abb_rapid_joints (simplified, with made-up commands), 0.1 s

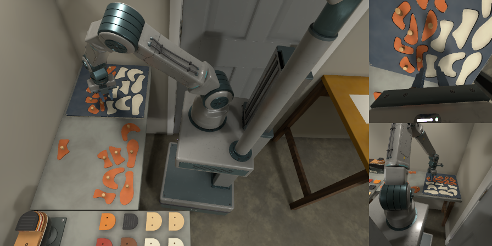R joints -18 45 -35 110 41 38 17, 533 -76 868, 0 0 -100, -87 -50 0, 28. Torso joints 552. Base. Camera 159 539 1687, -1 -55 -84, -99 -11 8
MoveAbsJ [-17.7,44.9,-34.8,110.4,41.1,37.7,17.0], v10, fine, tool0;
g_MoveTo 28.4;
Set_torso [552.2];
Set_base [0.0,0.0,0.0];

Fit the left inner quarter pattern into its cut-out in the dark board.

MoveAbsJ [-23.4,42.3,-32.7,114.6,40.0,34.5,16.6], v400, fine, tool0;
